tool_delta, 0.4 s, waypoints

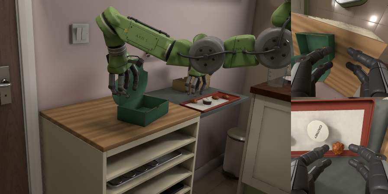R 275 415 1487, -2 100 2, -69 0 -73, 40, tips 18 -29 146, 18 27 146, -18 28 146, -18 -27 146. L -53 287 1021, 19 93 33, -48 38 -79, 29, tips 18 23 147, 18 -23 146, -18 -22 146, -18 23 146. Base. Camera 1327, 1 29 96, 100 -5 0

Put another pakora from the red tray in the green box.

R501500544500499499503t500500501i500502501m500501501r500498501 L500500500500500500501t500500500i500500500m500500500r500500500 B500500500
